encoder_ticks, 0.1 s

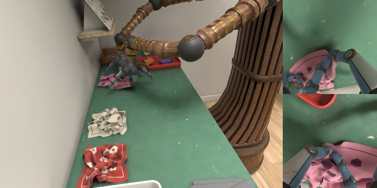R joints 25 86 -115 71 90 -63 -29, 816 -165 18, 7 -3 -100, 24 97 -1, 4, tips 0 -4 176, 140 0 161, 0 20 178, -140 0 161. L joints 30 71 -93 88 68 -78 -13, 752 54 54, 12 -10 -99, -29 95 -13, 0, tips 0 12 180, 146 0 157, 0 -5 172, -146 0 157. Torso joints 324. Base. Camera 706 1158 644, -1 -85 -52, -99 7 -10
2336,3029,738,2858,3071,1330,1723,4,0,-4,176,140,0,161,0,20,178,-140,0,161,2385,2861,987,3045,2825,1162,1900,0,0,12,180,146,0,157,0,-5,172,-146,0,157,324,0,0,2048

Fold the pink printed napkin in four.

2335,3028,736,2857,3071,1330,1724,13,0,-11,179,140,0,160,1,21,179,-140,0,161,2385,2861,987,3046,2826,1162,1900,0,0,3,175,146,0,157,0,8,163,-146,0,157,324,0,0,2048
